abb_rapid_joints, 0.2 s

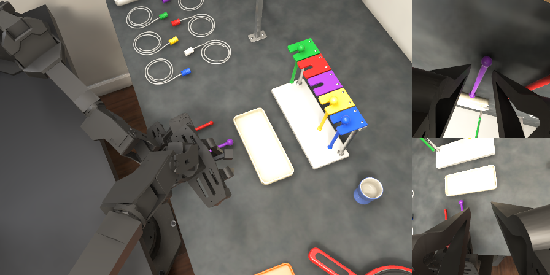R joints 44 -1 113 -26 43 -121, 411 -219 177, 53 10 -84, 2 -99 -10, 30. L joints 71 63 38 -30 66 77, 360 -105 16, 52 -9 -85, 7 100 -7, 31. Camera 311 -457 831, 13 42 -90, 89 -44 -8
T_ROB_R: MoveAbsJ [43.7,-0.6,112.5,-26.1,42.8,-120.6], vmax, fine, tool0;
T_ROB_R: g_MoveTo 30.1;
T_ROB_L: MoveAbsJ [70.8,62.7,37.9,-30.3,65.6,77.3], vmax, fine, tool0;
T_ROB_L: g_MoveTo 30.5;

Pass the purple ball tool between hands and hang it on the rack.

T_ROB_R: g_MoveTo 29.7;
T_ROB_L: MoveAbsJ [70.8,62.7,37.9,-30.3,65.6,77.7], vmax, fine, tool0;
T_ROB_L: g_MoveTo 0.0;
